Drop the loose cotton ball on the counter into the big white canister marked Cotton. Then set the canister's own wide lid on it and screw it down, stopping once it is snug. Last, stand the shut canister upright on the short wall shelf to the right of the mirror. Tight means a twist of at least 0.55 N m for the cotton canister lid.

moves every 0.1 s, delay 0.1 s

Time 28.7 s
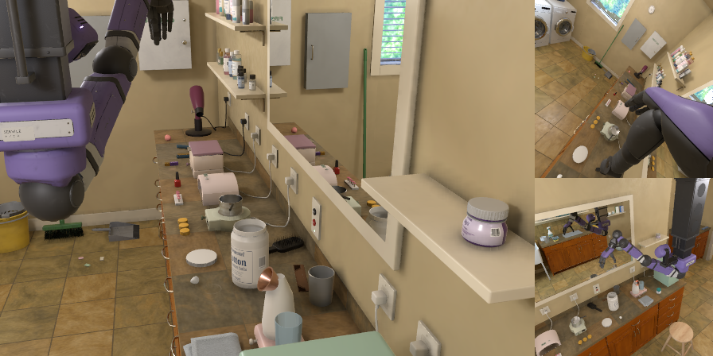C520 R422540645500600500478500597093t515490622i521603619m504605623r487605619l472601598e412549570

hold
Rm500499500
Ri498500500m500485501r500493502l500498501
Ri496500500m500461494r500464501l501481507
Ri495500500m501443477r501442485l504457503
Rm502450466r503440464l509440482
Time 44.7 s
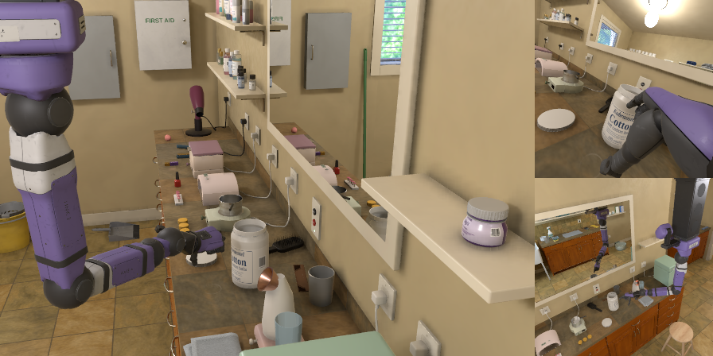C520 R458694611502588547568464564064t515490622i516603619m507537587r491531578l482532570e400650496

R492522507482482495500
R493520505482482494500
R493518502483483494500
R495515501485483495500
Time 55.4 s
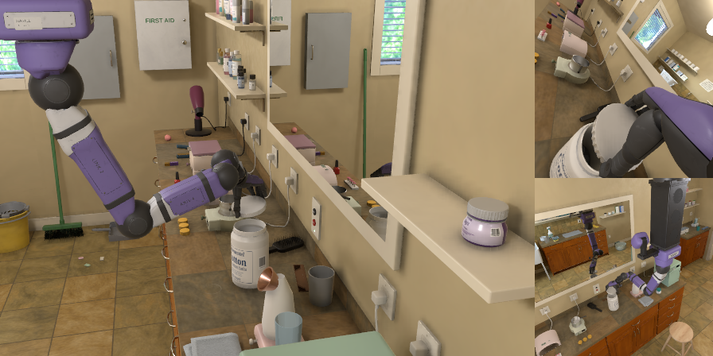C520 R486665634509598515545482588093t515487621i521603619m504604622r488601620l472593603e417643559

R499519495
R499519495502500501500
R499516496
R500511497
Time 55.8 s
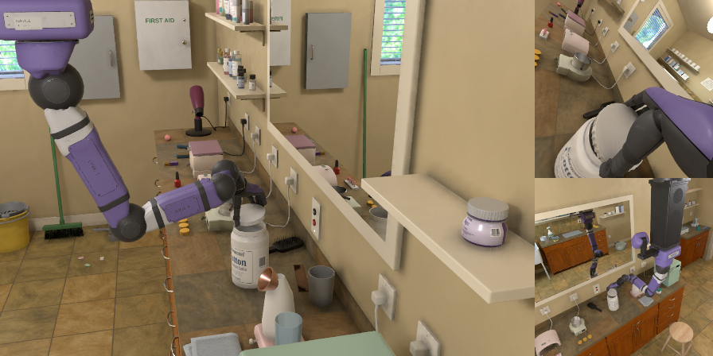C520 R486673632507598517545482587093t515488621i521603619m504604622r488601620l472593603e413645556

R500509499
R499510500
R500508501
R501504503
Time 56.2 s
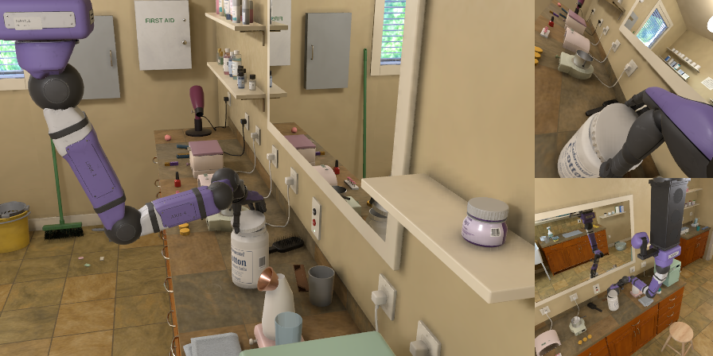C520 R486677631507598517545481587093t515488621i521603619m504604622r488601620l472593603e411646556

R503500505
R503499506
R503500505499500501500
R502502504497500502500
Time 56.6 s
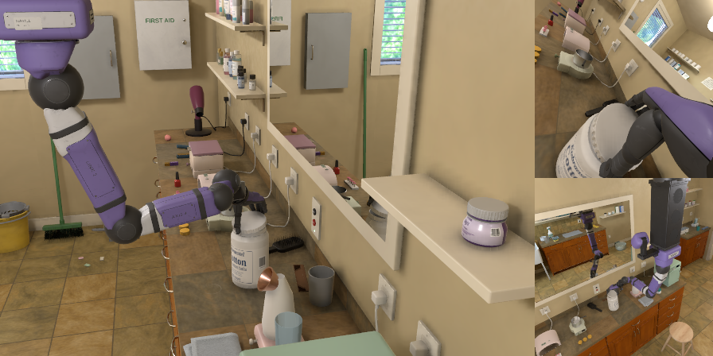C520 R487677633507598517545482587093t515488621i521603619m504604622r488601620l472593603e413645557

R502502503495500503500
R501503504494500503500
R502504504493500503500
R502504503492500504500
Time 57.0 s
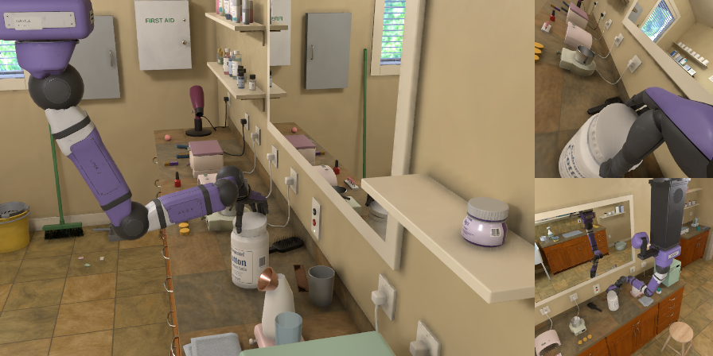C520 R487679635502600510546490588093t515488621i521603619m504604622r488601620l472593603e417643560

R501505502493500504500
R500506501494500503500
R499507499496500502500
R499504499
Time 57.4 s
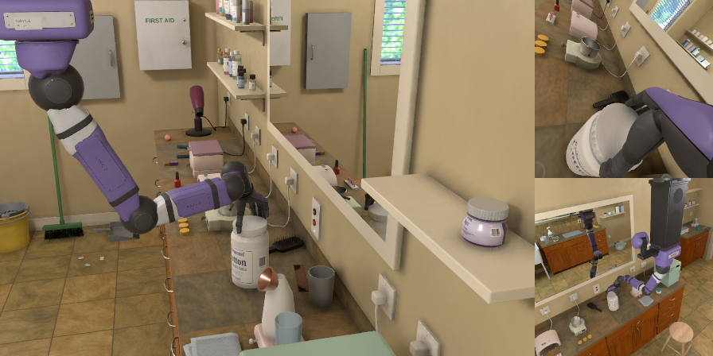C520 R487681635497600500546501589093t515488621i521603619m504604622r488601620l472593603e421641563

R499503499
Rt497515501i499490503m500490501r501494501
hold
hold
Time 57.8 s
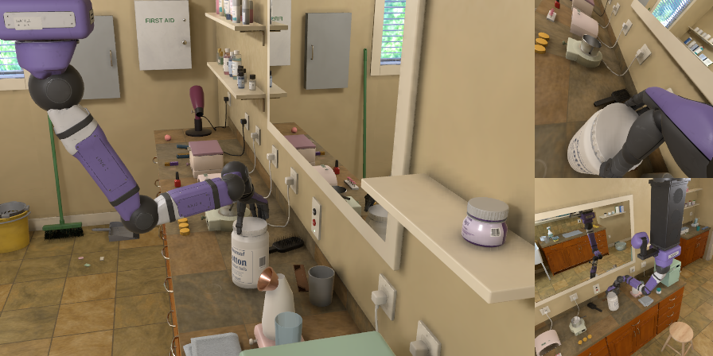C520 R487682635498600500546501589093t515488621i522603619m504604622r488601619l472593603e421641563

R497506498t498530502i498484504m501486502r501492502
R495508497499501500500t499547498i498475504m501481501r501490502
R496508497499504500500t499548498
R497509498499508501500i498474504
R498509498499512501500t500548498m501480501r502489502
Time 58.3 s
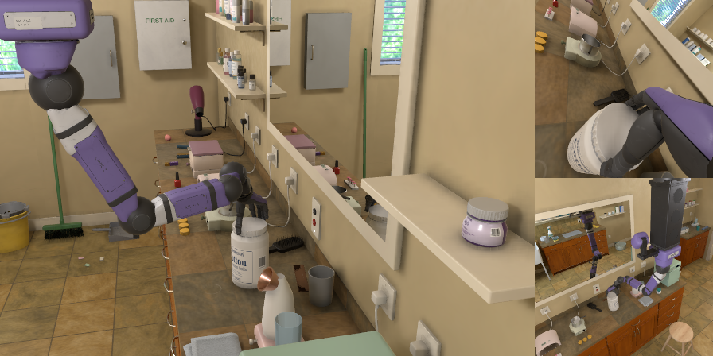C520 R487682635499600500549500587093t514489621i522603619m504604622r488601619l472593603e417643562

R498509499499515501500t503549497i499468504m500480501r500493502
R498509498498516501500t503548498
R499509498498517500500t503546498i498469504
R499509498499518500500t501545498i498470504m501481501r500494501
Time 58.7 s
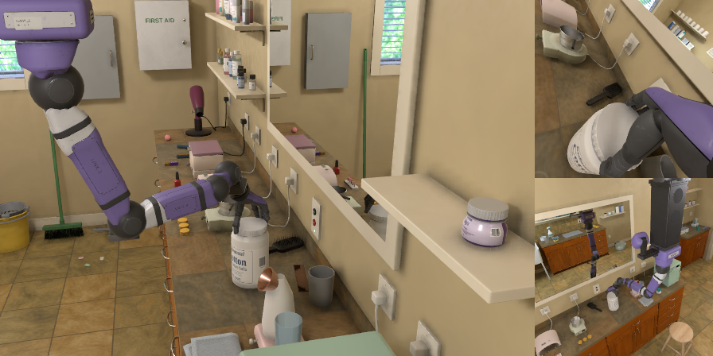C520 R487682635498600500566501575093t517489622i523603619m504604622r487601620l472593603e409645562

R499509497499517501500t500544498i498471504
R500509496498517501500
R500509496498517500500t499541499i498472504m501482501
R499509496498518500500r501494501
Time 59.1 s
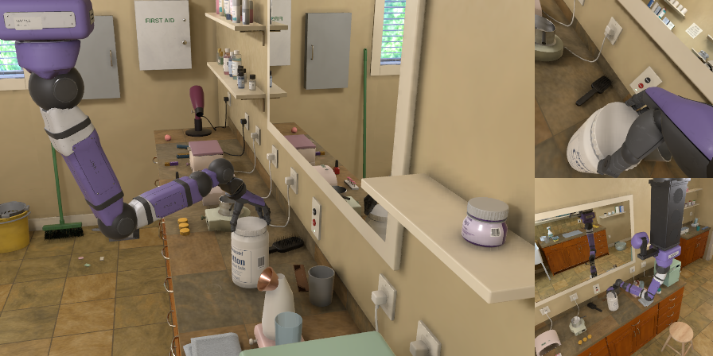C520 R488682636498600501583501556093t519489622i522604619m504604622r487601619l472593603e405646565

R500509496498520500500t497540499
R500509496498521500500t496541499
R499509496498523500500
R500507496498522500500
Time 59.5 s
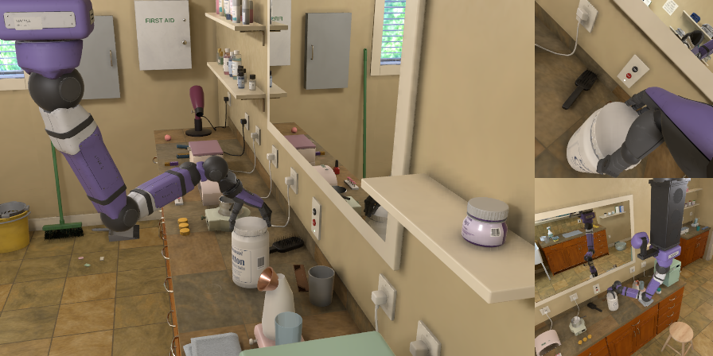C520 R488682636499600502595501530093t519489622i522604619m504604622r487601619l472593603e406643575

R501502497498513500500
R501500498499504500500t497525502i499483504m500489501r500496501
R501500499t500504501i500497501m500498500r500499500
Rt500499499i500501499m500501500r500501500l500501500
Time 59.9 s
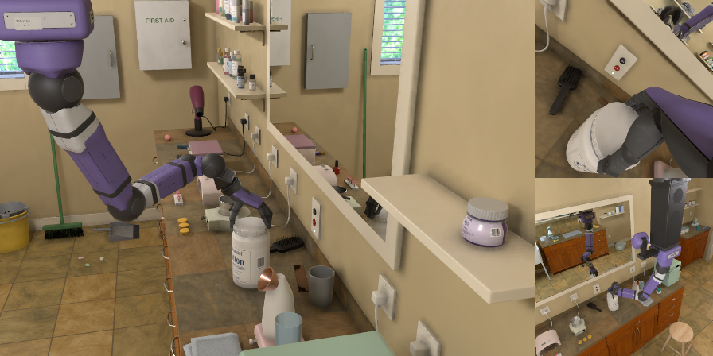C520 R489682636499600501599501515093t519489622i522604619m503605622r487601619l472593603e407641580

Rt500498498i500502498m500502500r500503500l500502499
Rt500497498i500503498m500503500l500503498
Rt499495497i500506496m500508496r500508497l500507497
Rt497492496i500508496m501509495r501510495l499516490
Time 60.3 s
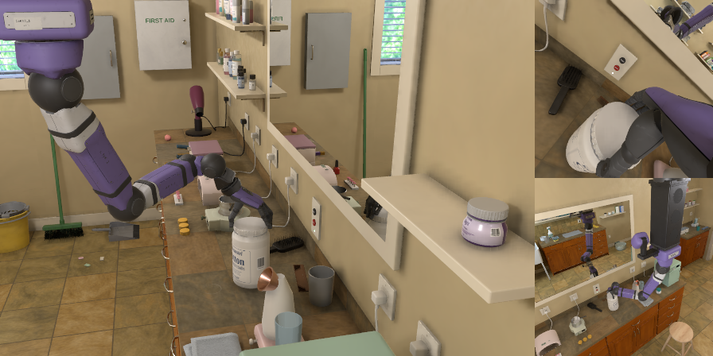C520 R489682636499600501599501515093t519485620i522607617m503608622r487604619l472595602e407641580

Rt498495497i499505497r501510495
Rt497498498
hold
R499497500500500499500m500499500
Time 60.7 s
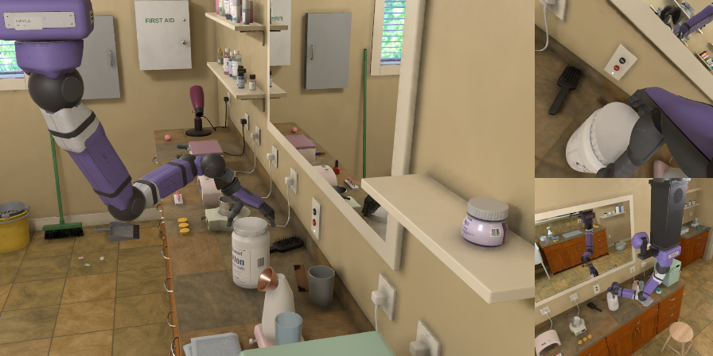C520 R489682636499600501599501515093t516479616i521613613m504616617r488615614l471610592e407641580

R499491500501500498500m500499500
R500487500503500497500
R500485499503500497500
R499487499502500497500
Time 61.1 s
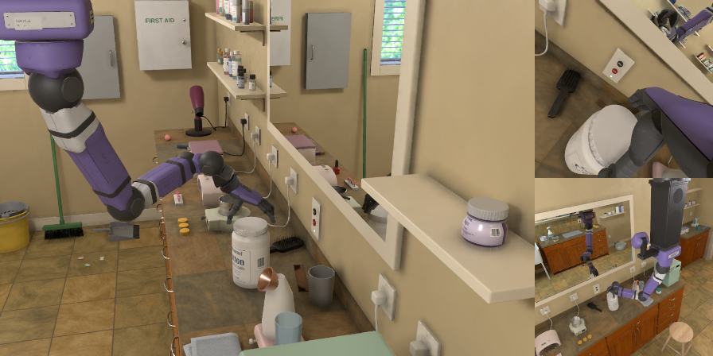C520 R489678636502600504599497515093t515480616i521613613m504615617r488616614l471610592e406641579

R500490500502500497500
R500494500
R500497500
hold
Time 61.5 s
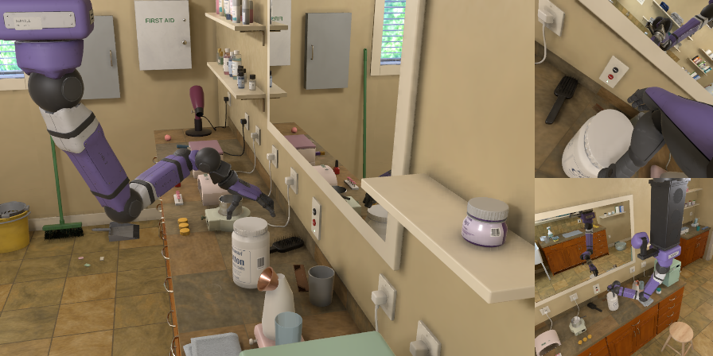C520 R489674636506600506599494515093t515480616i521613613m504615617r488616614l471610592e406641579

hold
hold
Rt502502501i500501500
Rt525515505i501507496m500505499r500501499
Rt553545500i503513492m500516495r498508495l499502498
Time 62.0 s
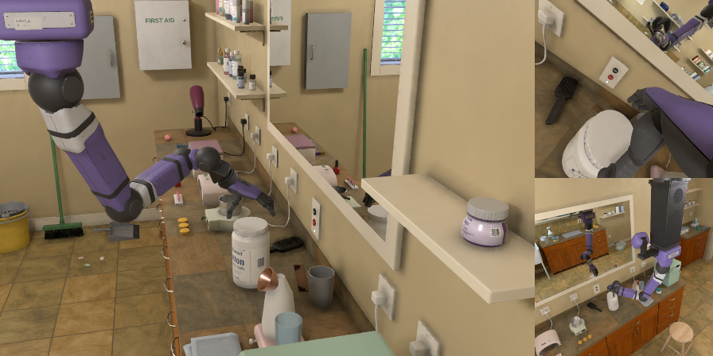C520 R489674636506600506599494515093t522483618i521616612m504616617r488616613l471610592e406641579

Rt559573482i504518487m500526488r497513492l496502498
Rt533589463i504518484m500524486r496516488l491508492
Rt490584456m500516488r496517486l491506493
Rt480551470i502507493m500508493l494504495
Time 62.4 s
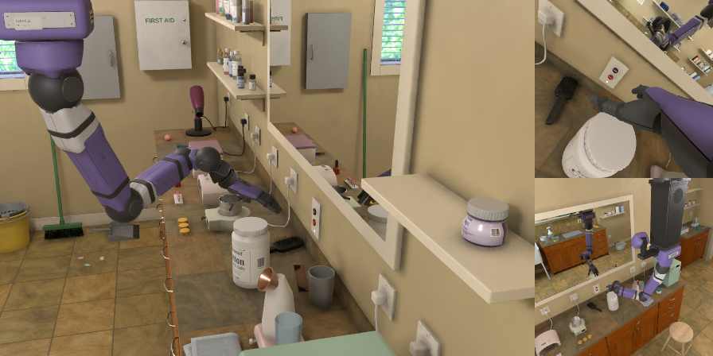C520 R489674636505600506599494515046t581580585i526637595m504644603r484634601l463617585e406641579

Rt477523489i501503497m500505494r499507492l497502497
Rt488506500r500503496l499502497
R506500500499499498500t492503501r500502497
R521499499497495494500t496502501
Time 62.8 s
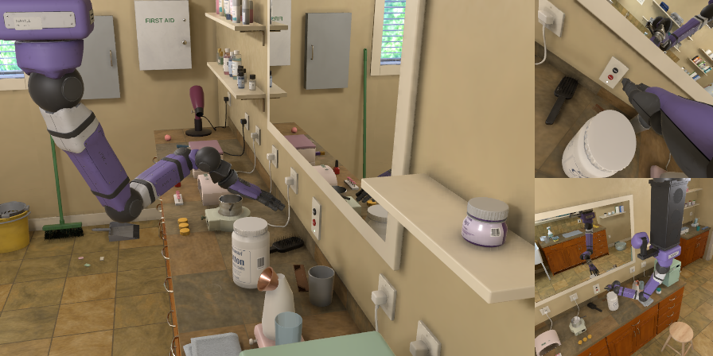C520 R490674636507600505599493516026t557603574i527640592m504649597r482642593l461620582e406641579

R536499499495490490500t498501500
R543500501495486487500
R542502504496483486500r500499501
R535505507498481487500
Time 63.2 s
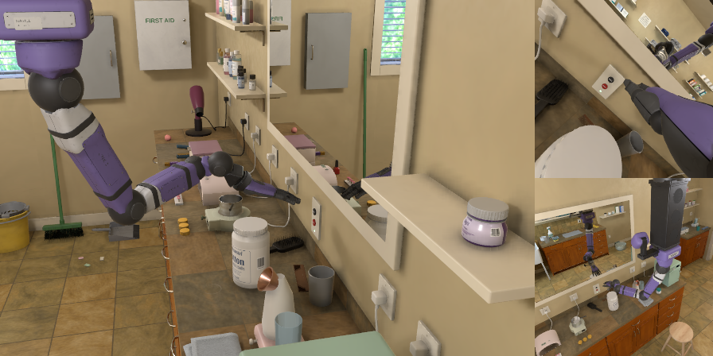C520 R507674636523597500591479535025t555604574i527640592m504649597r482642592l461620581e410642574

R526509510500480490500
R515513511502478492500
R505515512504477494500
R494517511506477498500
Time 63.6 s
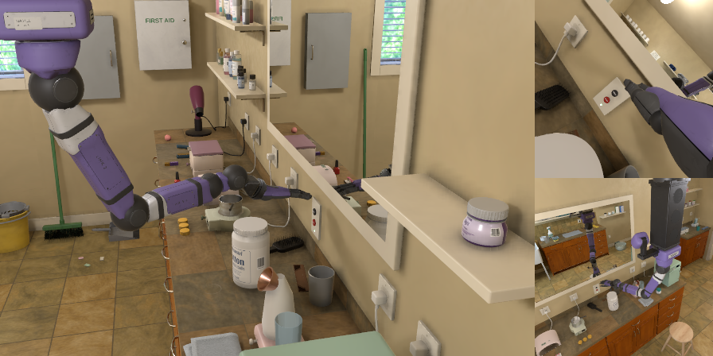C520 R515678641533594510573468561025t555604574i527640592m504649597r482641593l461620581e413643567

R484518510508476501500
R472519506510476503500
R462518503511476506500
R455515499511475509500
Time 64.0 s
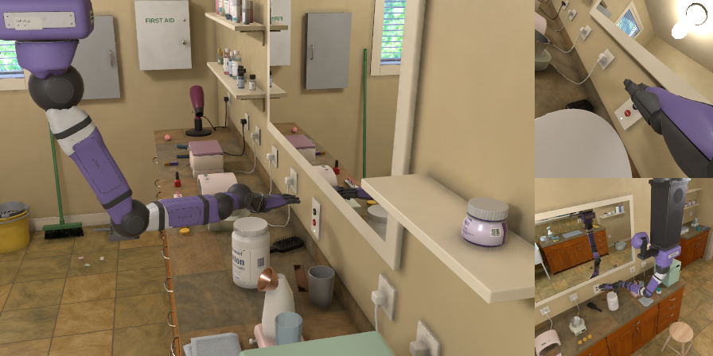C520 R504686644523592531550461578025t555604574i527640592m504649597r482641593l461620581e414644561

R455512496511475510500
R460512493509474509500
R470510494506474507500
R483509495503476504500
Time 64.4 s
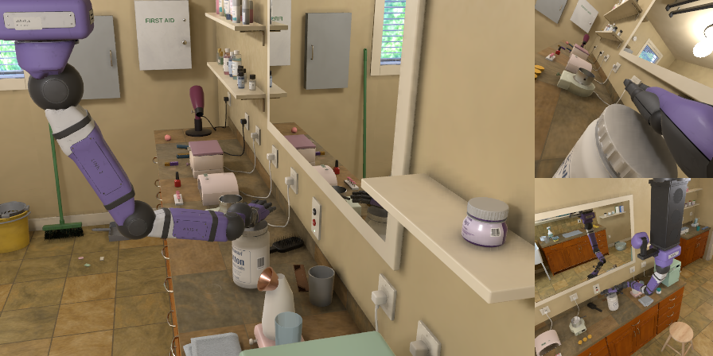C520 R487691643498589546523456587025t555604574i527640592m504649597r482641593l461620581e423641558

R491511497501479503500
R495515498500485502500
R495516499500493502500
R494513499500500502500
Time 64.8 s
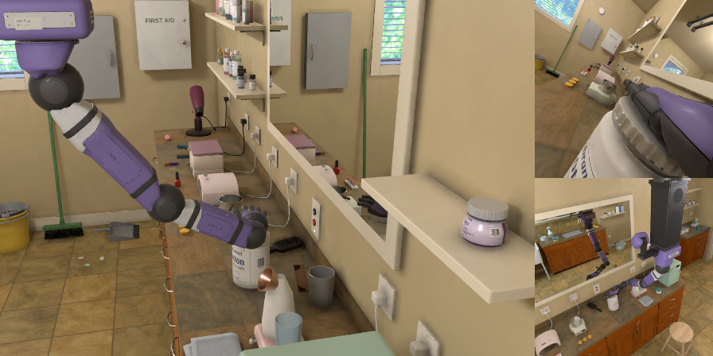C520 R484696642486588545505455589025t555604574i527640592m504649597r482641593l461620581e439631561

R497511499500506502500
R498512500500513502500
R499513501501519502500
R499513501501522502500
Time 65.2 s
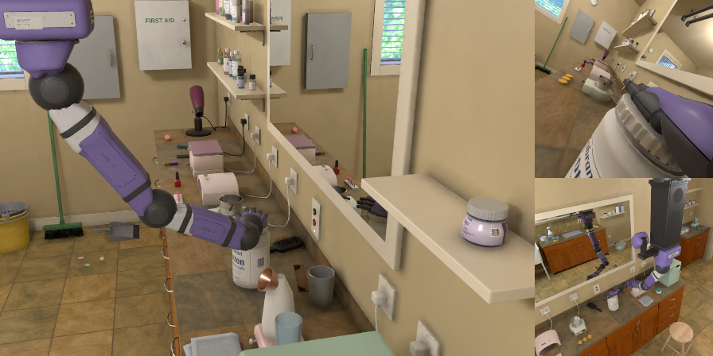C520 R485697642493589546520456588026t556604574i527640592m504649597r482641593l461620581e427639558

R500514500501524502500t499500501
R500514499502524501500l499499501
R501514498502525501500t498500501
R501515497502525501500
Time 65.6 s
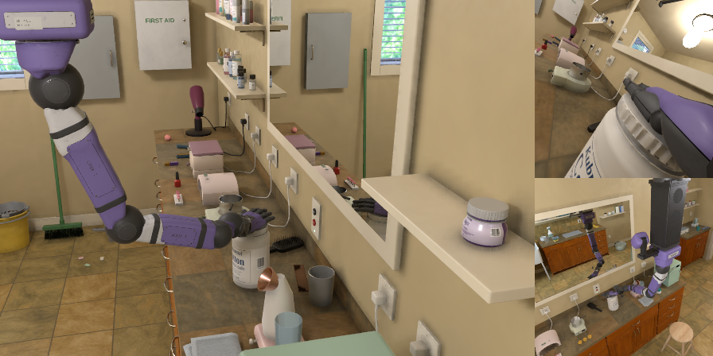C520 R488697643509589545549457576026t557604574i527640592m504649597r482641593l460620581e408647556

R501515496502525500500
R501516495501525500500t498501501
R502516494501525500500t498501501
R502516492501525499500t498500501
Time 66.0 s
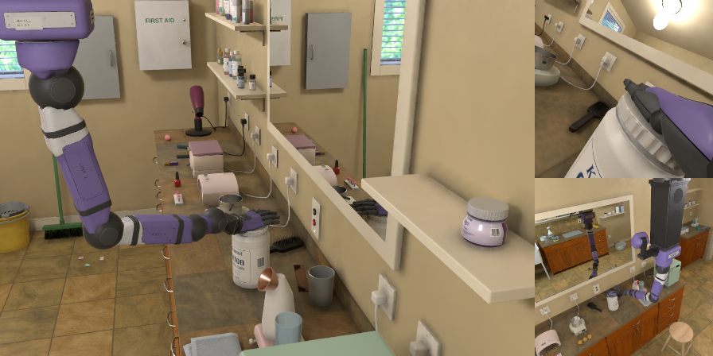C520 R491697643524589538572457554026t558603574i527640592m504649597r482641593l460620581e397649555

R503516491501525499500t497500501
R503516490500525499500t496501501l501500501
R502515489500525499500
R502515489500525498500t497501501
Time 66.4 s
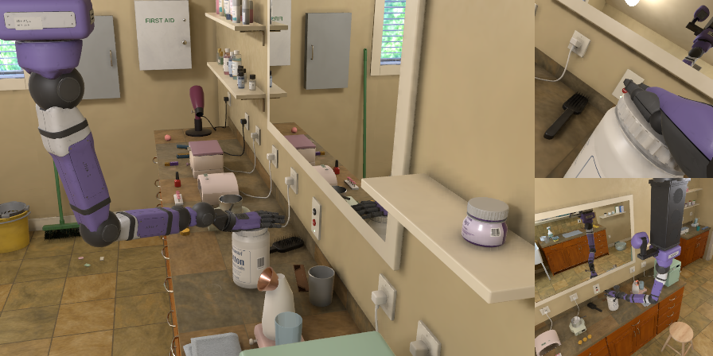C520 R494697641536589527586457526026t557604574i527640592m504649597r482641593l460621581e396648560

R502514488500525498500
R502514487500525498500
R502514486500525498500t495501502l501498503
R501513486499524499500
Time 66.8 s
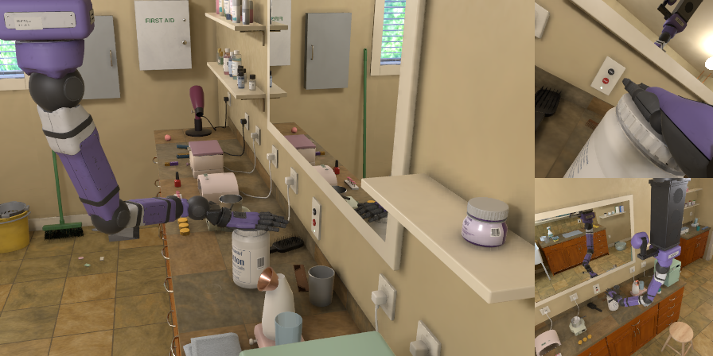C520 R496697639545589513589456494026t558603574i527640592m504649597r482641593l460620581e400644575

R500513486499524499500
R499512486500521498500l501498503
R498512487500517498500
R498512488499515498500t494502500
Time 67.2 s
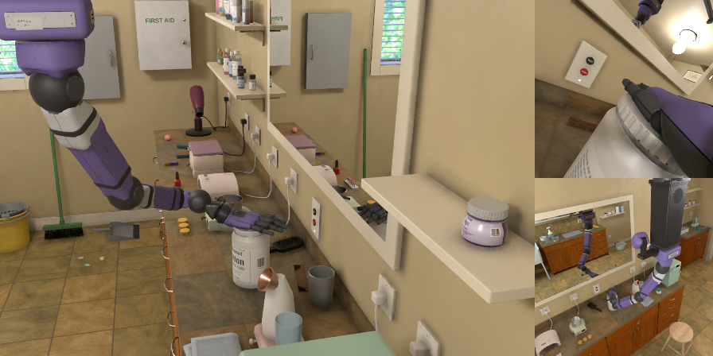C520 R498697636547588499584456468027t558603575i527640592m504649597r482641593l460619582e406634593

R498511488499511498500
Rt494502500
hold
Rl501499501
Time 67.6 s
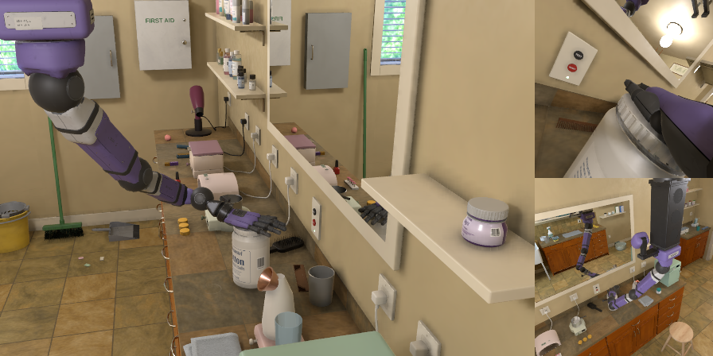C520 R498697636546588494580455461025t553605574i527640592m504649597r482641593l460619583e409628601

Rl501499501
R497506493500501499500l501499501
R498498495l501499501
R500493497500499499500t498501500l501499500
R500491500501494498500l500502497
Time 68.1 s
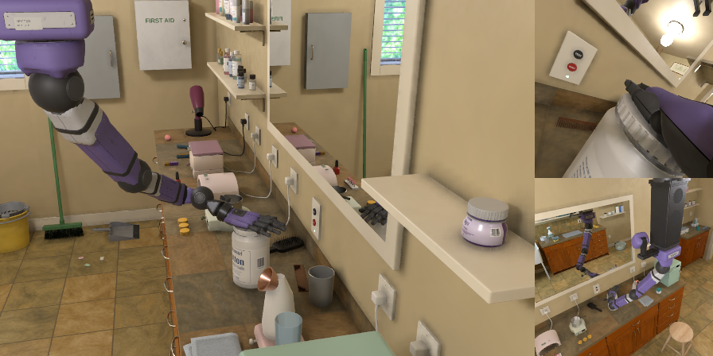C520 R497696635545589494581456460024t552605575i527640592m504649597r482641593l461619583e408630599

R500492503501488498500t502499500l499502497
R498496504500481499500l499501499
R498498506500476500500t502499500
R496500506501470500500t502499500
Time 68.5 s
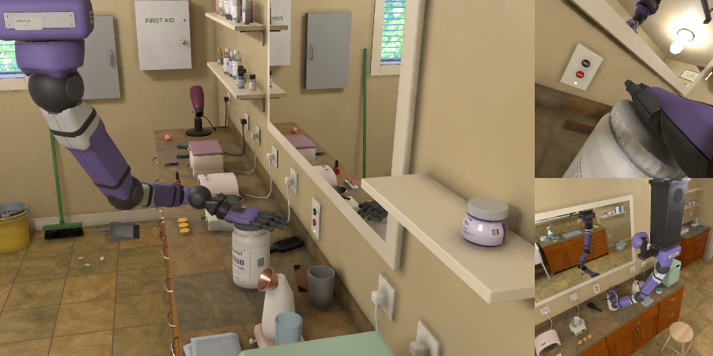C520 R497693637546589504587456479025t553604575i527640592m504649597r482641593l461620581e402641581

R496499507501466500500t502500500
R494500505501466499500
R493499507502468499500
R492500505502469500500
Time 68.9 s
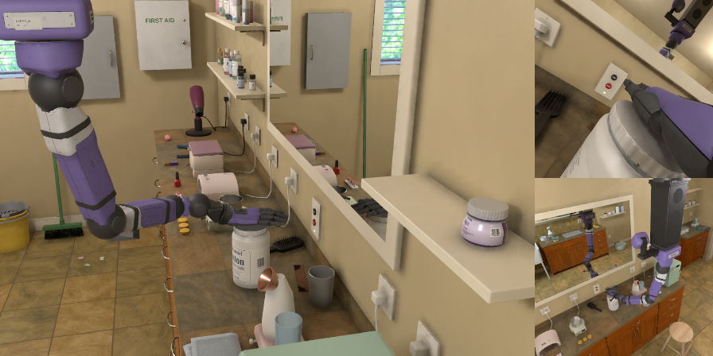C520 R495693640539589525587455522025t556604574i527640592m504649597r482641593l460620581e396648560

R493500504501470501500
R493501503501470501500
R492500503502470501500
R492500502502469501500
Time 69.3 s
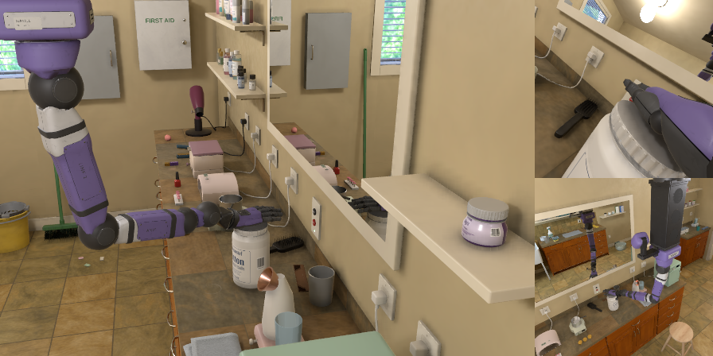C520 R491693643525589539569456557025t556604574i527640592m504649597r482641593l460620581e398649554

R492500501501468501500
R492499499500466501500
R492500497500467501500
R495501497501473502500
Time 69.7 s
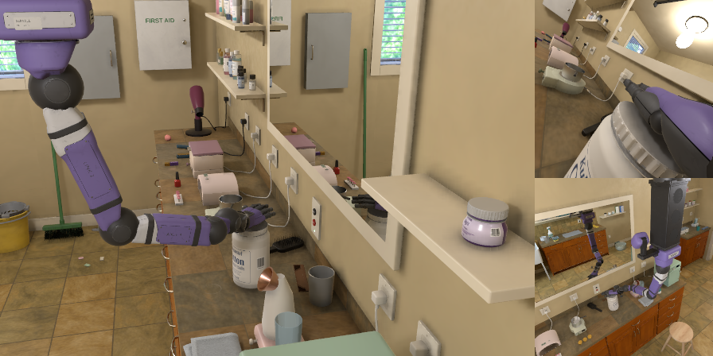C520 R487693643504589546535455582025t556604574i527640592m504649597r482641593l460620581e418643557

R495502497500478502500
R496503498500480501500
R497505498500484501500
R497509498500492502500
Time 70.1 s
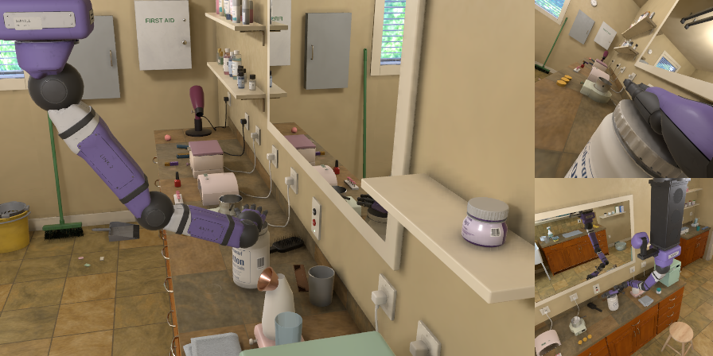C520 R484695642488588546507455589025t556604574i527640592m504649597r482641593l460620581e438632560

R496513499500499502500
R497511500500503502500
R497512500500508502500
R498513500500514502500
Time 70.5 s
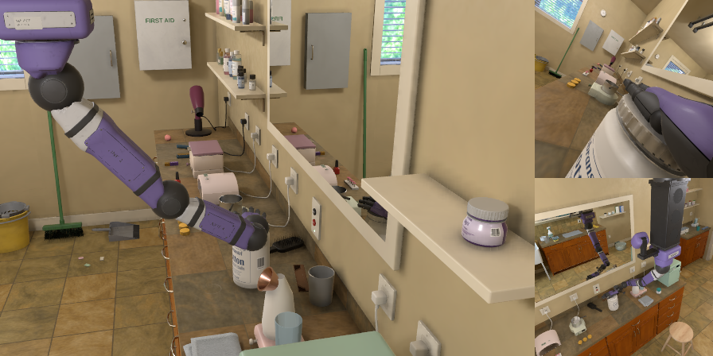C520 R484697642487588545507455589026t556604574i527640592m504649597r482641593l461620581e436633560

R498514500500518503500
R499515500501522503500
R500515500502525502500
R501516499502526502500t498500501
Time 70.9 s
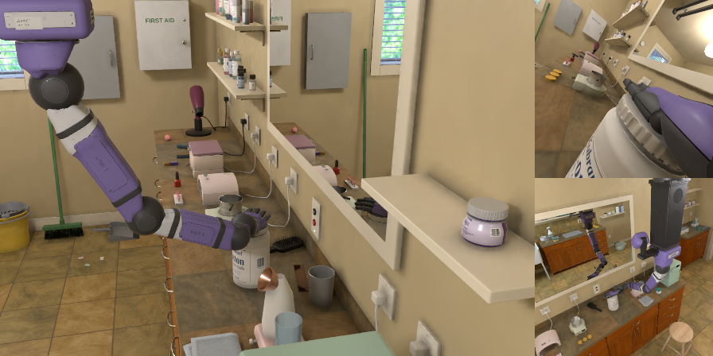C520 R486697643500589546531457584025t556604574i527640592m504649597r482641593l461621580e416644557

R501516498502527501500l499499501
R501517496501527501500
R501517495501527501500
R502517494501527500500
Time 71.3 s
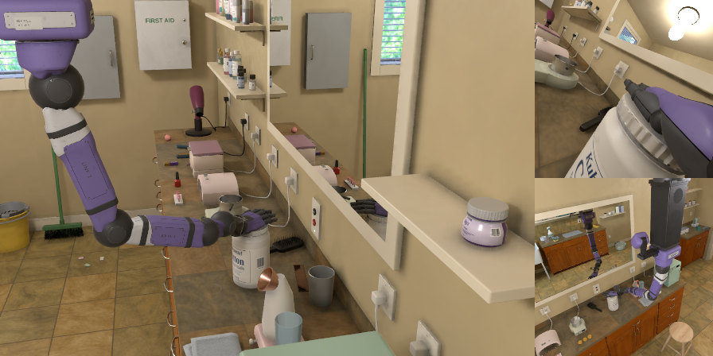C520 R490697643517589542561457567025t555604574i527640592m504649597r482641593l460620581e400648555

R502518492501527500500l499499501
R502518491501527499500
R502519489500527499500
R502520488500527499500l499499501
